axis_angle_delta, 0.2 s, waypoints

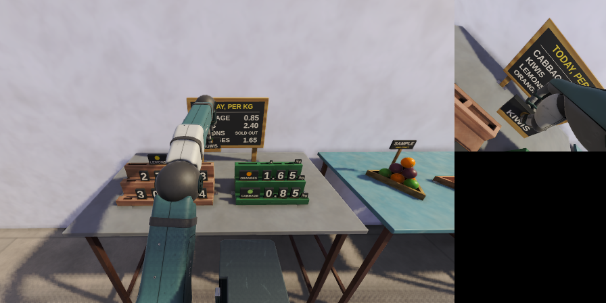R 21 -701 276, -7 -8 -99, 2 -100 8, 7, tips 15 36 124, 23 58 125, 6 57 126. Base. Head -90 28. Camera -60 82 630, 0 -88 -47, -100 0 0

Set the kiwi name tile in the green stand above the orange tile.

position: -2.6 -0.1 0.4; rotation: 0.12 0.99 0.01 1.7; gripper: 0.0; thumb: 0.2 1.7 -0.6; index: -0.1 -0.7 -0.3; middle: -0.1 -0.9 -0.4
base: 0.0 0.0 0.0
